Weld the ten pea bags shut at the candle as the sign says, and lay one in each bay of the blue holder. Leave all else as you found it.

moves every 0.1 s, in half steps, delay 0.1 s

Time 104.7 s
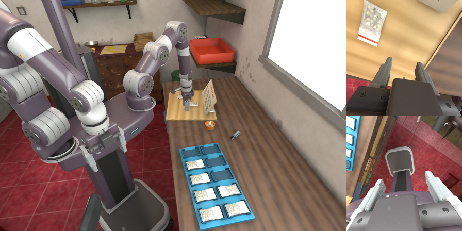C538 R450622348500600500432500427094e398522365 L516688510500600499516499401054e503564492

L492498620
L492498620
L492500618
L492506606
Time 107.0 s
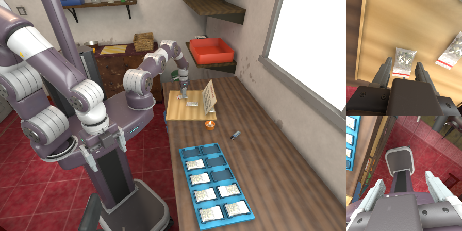C538 R450622348500600500432500427094e400520365 L513695555500600500515500401054e493591508

L500510498
hold
L500498498
L500498498500500500480
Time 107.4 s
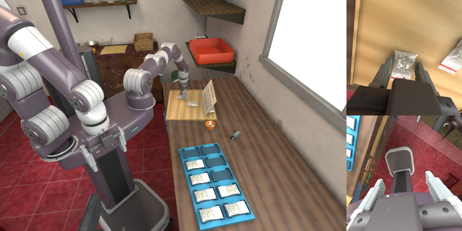C538 R450622348500600500432500427094e400520365 L513698555500600500516500401054e493593508

hold
hold
hold
L500494498
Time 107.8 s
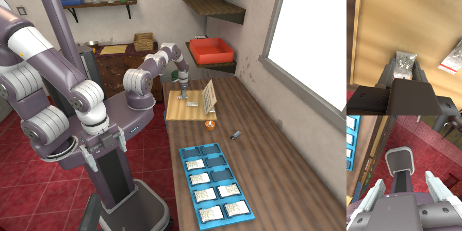C538 R450622348500600500432500427094e400520365 L513698555500600499516500401040e493594508

L500480498
L502466496502500500494
L508456481
L518454462
